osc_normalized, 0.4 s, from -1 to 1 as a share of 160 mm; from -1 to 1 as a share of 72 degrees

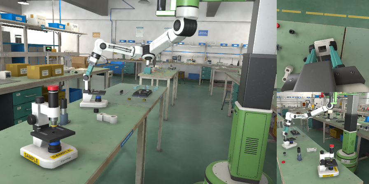R 990 -80 240, 36 12 -93, 29 -96 -1, 43. Base. Camera 238 1371 422, 25 -95 -19, -97 -26 5

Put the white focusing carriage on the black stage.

[0.003, -0.002, -0.304, 0.000, 0.000, 0.000, 0.29, 0.000, 0.000, 0.000]
